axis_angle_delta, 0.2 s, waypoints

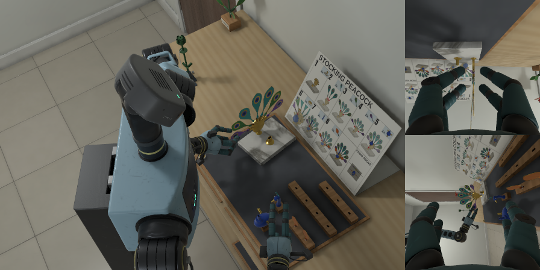R 326 61 216, 11 97 -20, 4 -21 -98, 112, tips 19 -66 131, 19 66 131, -19 66 131, -19 -66 131. L 175 456 113, 67 53 -53, -61 79 1, 25, tips 18 20 131, 19 -20 131, -19 -20 131, -19 20 131. Base. Camera 310 -729 1669, -12 61 -78, 99 2 -14

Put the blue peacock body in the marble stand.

right position: 0.0 0.0 0.0; index: 0.0 0.0 0.0; middle: 0.0 0.0 0.0; ring: 0.0 0.0 0.0
left position: -0.7 -3.3 0.9; rotation: -0.59 0.80 0.00 5.1; gripper: 2.5; thumb: 0.0 0.1 0.0; index: 0.0 0.0 0.0; middle: 0.0 0.0 0.0; ring: 0.0 0.0 0.0
base: 0.0 0.0 0.0
